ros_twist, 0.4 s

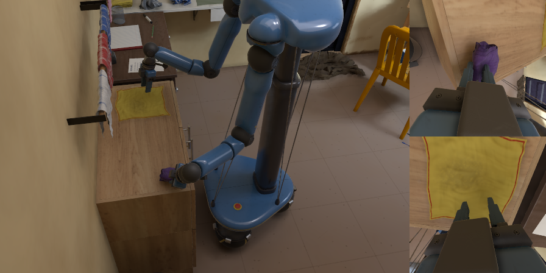R 524 -273 883, 21 3 -98, 34 -94 4, 45. L 453 333 840, 27 -55 -79, -34 -82 46, 24. Base. Camera 518 1367 2124, -13 -70 -71, -98 18 1

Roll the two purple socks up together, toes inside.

right_twist: {linear: {x: 0.000, y: 0.000, z: 0.000}, angular: {x: 0.00, y: 0.00, z: 0.00}}
right_gripper: {position: 0.045}
left_twist: {linear: {x: 0.014, y: -0.004, z: 0.079}, angular: {x: 0.28, y: 0.08, z: 0.03}}
left_gripper: {position: 0.036}
cmd_vel: {linear: {x: 0.000, y: 0.000}, angular: {z: 0.000}}
